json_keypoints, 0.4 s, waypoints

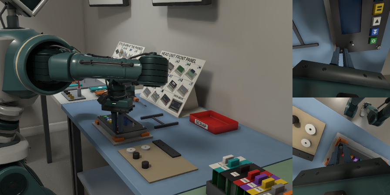R 323 -174 59, 0 0 -100, -50 87 0, 13. L 473 8 53, 0 -1 -100, -85 53 0, 13. Base. Camera -311 -1129 507, 61 75 -27, 78 -63 0
{"right": {"points": [323.1, -174.6, 179.0, 331.2, -188.6, 58.9, 314.9, -160.2, 59.0]}, "left": {"points": [473.4, 8.5, 172.9, 459.6, 16.3, 52.8, 487.3, -1.0, 53.0]}, "base": [0.0, 0.0, 0.000]}

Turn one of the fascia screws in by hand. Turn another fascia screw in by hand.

{"right": {"points": [323.5, -175.0, 172.6, 338.7, -181.0, 52.6, 308.3, -168.7, 52.6]}, "left": {"points": [473.3, 9.1, 172.8, 457.4, 6.8, 52.8, 489.9, 10.5, 52.9]}, "base": [-0.1, -0.1, 0.000]}
